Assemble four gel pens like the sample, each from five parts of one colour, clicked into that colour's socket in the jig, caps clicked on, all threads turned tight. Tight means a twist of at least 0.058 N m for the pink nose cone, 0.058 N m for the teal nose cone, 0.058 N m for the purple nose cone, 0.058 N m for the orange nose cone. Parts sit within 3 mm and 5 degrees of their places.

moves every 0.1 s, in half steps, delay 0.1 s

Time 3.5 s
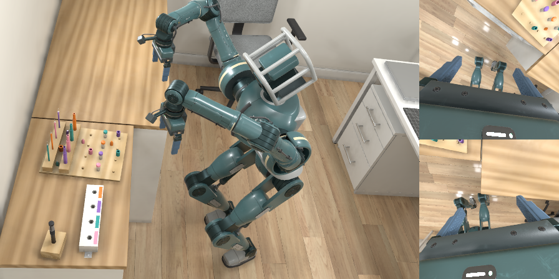C546 R511788604500600501461499592110e552748665 L524785510499600499462501592110e595744489

hold
R500496500 L500496500
R500486500e500486500 L500486500e500486500
R500474500e500472500 L500474500e500472500
R500460500e500460500 L500460500e500460500
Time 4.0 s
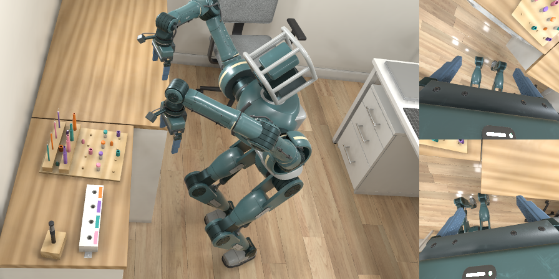C546 R511786604500600501461500592110e552747665 L524783510499600499462500592110e595743489

R500452500e501456498 L500452500e499458502
R500446500e501454498 L500448500e499456504
R500454500e501458498 L500454500e499458502
R500458500e500458500 L500456500e500458500
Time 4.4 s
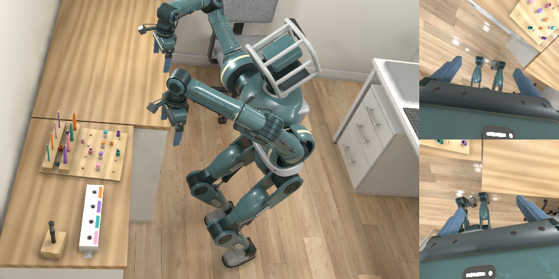C546 R511776604500600501461500592110e553738665 L524773510499600499462500592110e595734489

R500460500e500458500 L500458500e500458500
R500458500e500458500 L500458500e500458500
R500458500e500458500 L500458500e500458500
R500458500e500458500 L500460500e500458500
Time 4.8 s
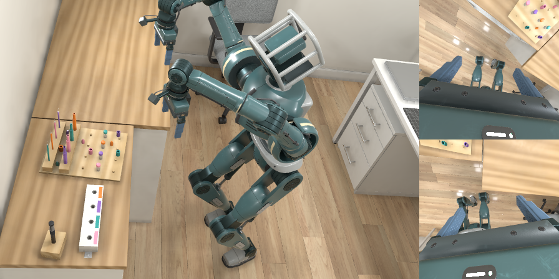C546 R511767604500600501461500592110e553729665 L524764510499600499462500592110e595725489

R500460500e500458500 L500460500e501458498
R500458500e500458500 L500460500e501458498
R500458500e500458500 L500458500e500458500
R500460500e500458500 L500460500e500458500
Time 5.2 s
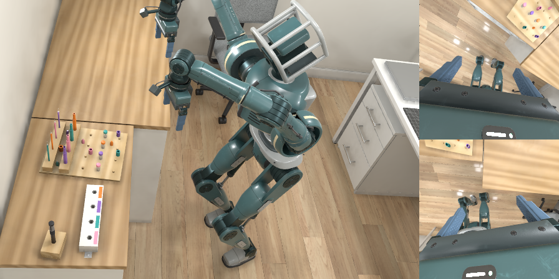C546 R511758604500600501461499592110e553720665 L524755510499600499462500592110e595716489

R500464500e499460502 L500462500e501458498
R500470500e497460503 L500470500e501458496
R500482500e497474503 L500482500e501472496
hold
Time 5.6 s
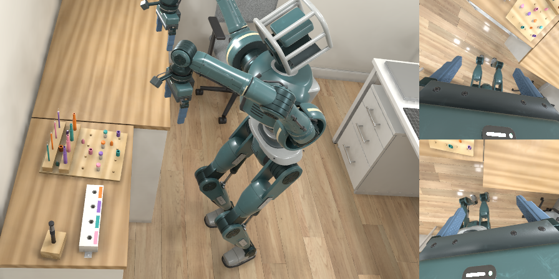C546 R511751604500600501461499592110e553711665 L524748510499600499462501592110e595708489

hold
hold
L500498500
hold
B501501500
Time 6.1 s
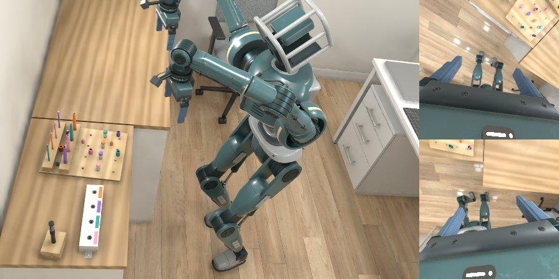C546 R511751604500600501461499592110e552710665 L524748510499600499462500592110e595706489

B506505501
B513510501
B521516502
B528521502
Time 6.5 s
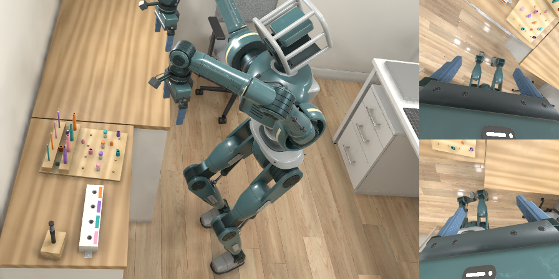C546 R509750600500600500461500592110e551710663 L522747506499600499462501592110e594706486

B534526503
B540530503
B544534504
B546536504
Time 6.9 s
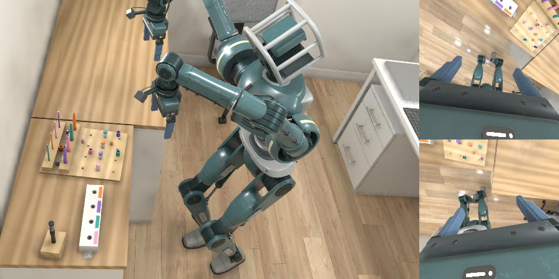C546 R501750586500600500460500592110e541710647 L514747491499600499461501592110e586706471

B548537504
B549537504
B548537504
B547536504
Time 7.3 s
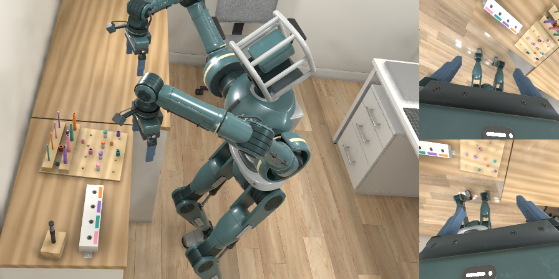C546 R487750559500600501459499591110e528710624 L501748465499600499460500592110e575706448

B544534504
B540531504
B535527503
B529522502
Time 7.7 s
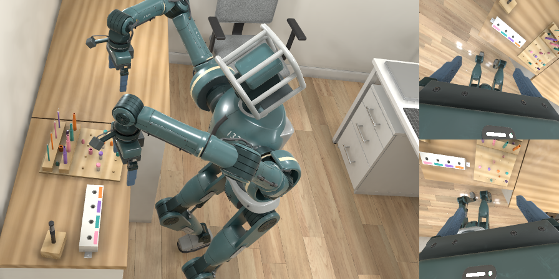C546 R476751537500600501458499591110e516710602 L491748443500600499459500591110e565706427

B522516502
B514511502
B507505501
hold
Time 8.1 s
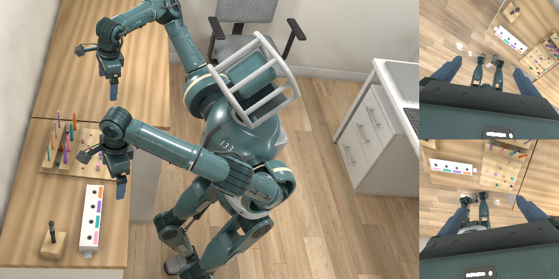C546 R471751528500600501457499591110e509710591 L487748434500600499458500591110e559706416

hold
hold
hold
hold
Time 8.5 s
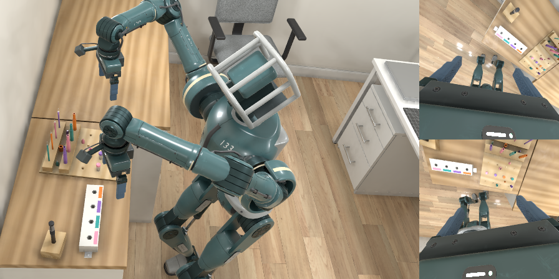C546 R471750528500600501458500591110e509710591 L487748434499600499458500591110e559706416

R499500502
R498498508500502500500
R494496515499506502500
R489494526497512503500
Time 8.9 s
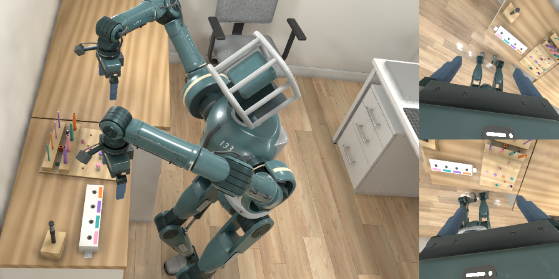C546 R470750529500600501458499591110e509710591 L486748434499600499458500591110e559706416

R485492537495516505500e518506526
R483492547495520505500e523506529
R481492555495522505500e526510534
R480494563492526506500e526516540
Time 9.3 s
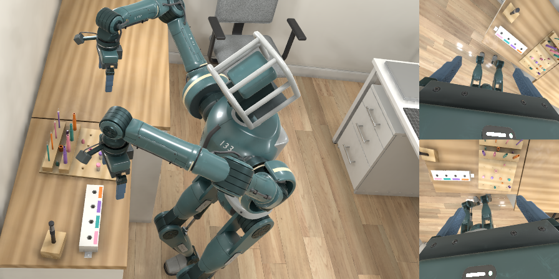C546 R467749537496600497470502595110e512712596 L487748434499600499458500591110e559706416

R480496571490528506500e529522545
R482500580491532504500e528528547
R483506584489534503500e530536550
R483514583487534503500e528542549
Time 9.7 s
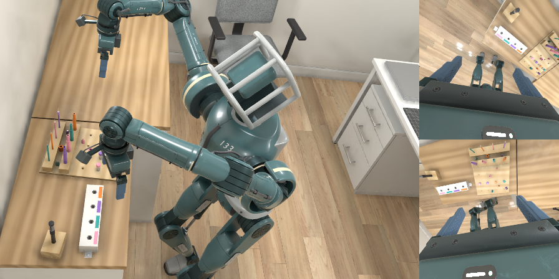C546 R463748552492599491491508599110e518716605 L487748434499600499458500591110e559706416

R485522583485534500500e526550549
R486532579484532498500e523556546
R486542571483532495500e517564542
R487552561481530495500e512570539
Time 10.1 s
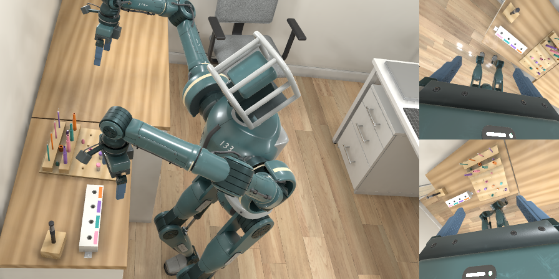C546 R459753569489598481515520597110e524727616 L487748434499600499458500591110e559706416

R487558548481526493500e502570530
R484566535484520491500
R480574519485516487500
R479580502487512488500e476574506
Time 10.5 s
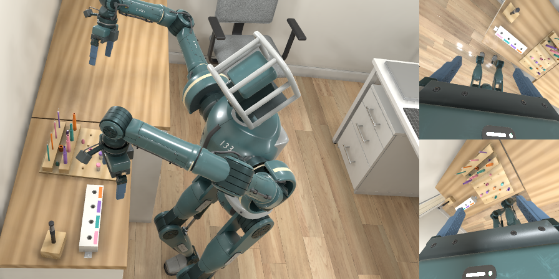C546 R456766579490595470533532589110e525743623 L487748434499600499458500591110e559706416

R477584487489506489500e467574499
R475580472491498489500e459566491
R473578461495494488500e453560481
R475574449499490489500e449552473 Le499498502
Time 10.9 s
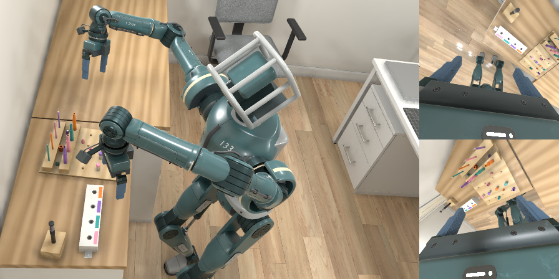C546 R451783576498593462539536585110e519757623 L487748434499600499458500591110e559706416

R474564443502486492500e448538471
R475554435505482495500e442532461
R478550431509482496500e445522460
R479540434511482499500e449510459
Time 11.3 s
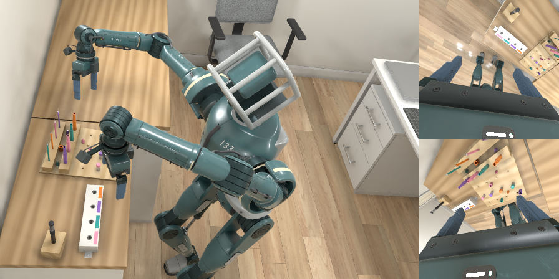C546 R446796563507593464532532589110e507767616 L486748434499600499458500591110e559706416

R481530434512482503500e450500457
R482522439515482504500e455492459
R482516445517482505500e458488457
R482508451517484507500e462486458
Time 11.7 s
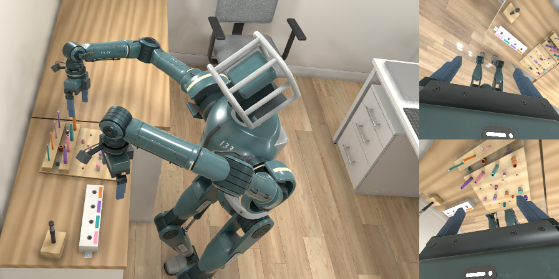C546 R442802552510596473521524595110e497767607 L486748434499600499458501591110e559706416

R483504458516484509500e467480462
R482500466516486509500e470476465
R483496470516488509500e476476468
R486494477514490508500e481476472 Le501498498
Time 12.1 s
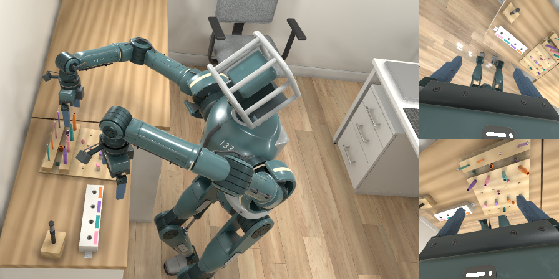C546 R438803542507599488508512599110e490763598 L487748434499600499458501591110e559706416

R488492482512492508500e484476475
R489494487510494507500e489478480
R491494489509496507500
R492494492507496504500
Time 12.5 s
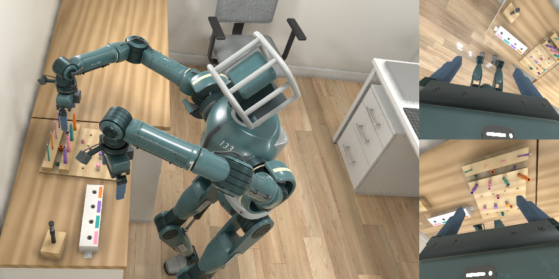C546 R435802538502600497502503600110e486758593 L486748434500600499458500591110e559706416

R497496497506498502500
R498498499
hold
hold
R501502498499500502460 L502500499
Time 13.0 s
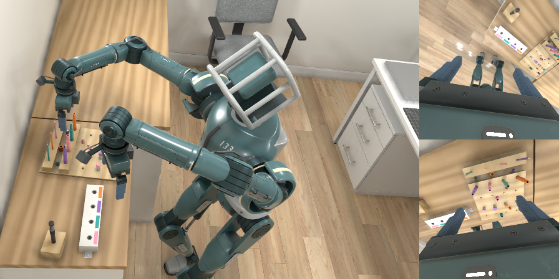C546 R435801537501600500501500600110e485757591 L486748434499600499458500591110e559706416

R500510500499500502460 L513500485
R499522502500500500460 L527500470
R497544503500500500460 L539500457
R497564503498500499460 L543500450
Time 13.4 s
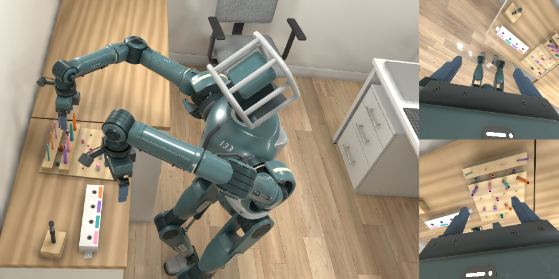C546 R435804538500600500500500600086e485758591 L489748431499600499458501591110e562706413

R497574503498500499460 L549500445e552498456
R497572503499500502462 L551500444e555498459
R499556502 L552500442e554504461
R499536502 L552502442e552510461
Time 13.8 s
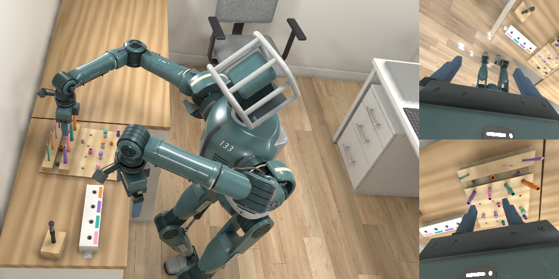C546 R434818538500600500500500600050e486763592 L499748420499600499458500591110e573706404

R500516500 L549500443e549510464
L548500447e548510470
R500500500 L541500455
L533500464
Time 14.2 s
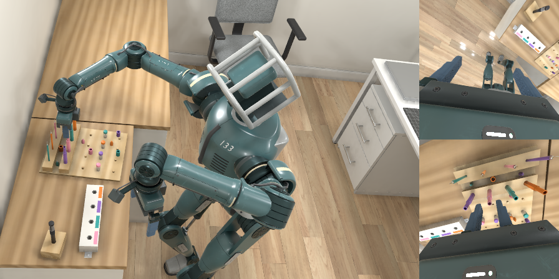C546 R434823538499600500500500600030e486764592 L510748408499600499458500591110e583708396

L519500478e515514483
hold
hold
hold
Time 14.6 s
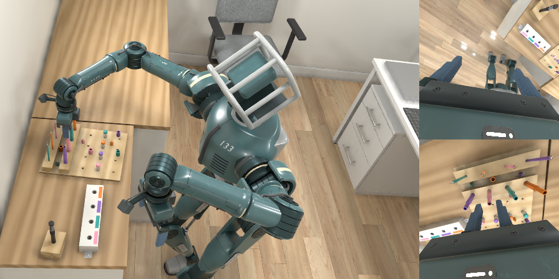C546 R434823538499600500500500600030e486764592 L514748403499600499458501591110e588710393

hold
R500530500501502498500
R502560501
R502578501
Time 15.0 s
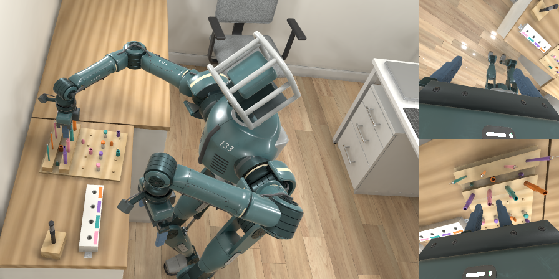C546 R434824538499600500501500600030e486765592 L514748403500600499458501591110e587710393

R500572500
R500548500
R500522500
hold
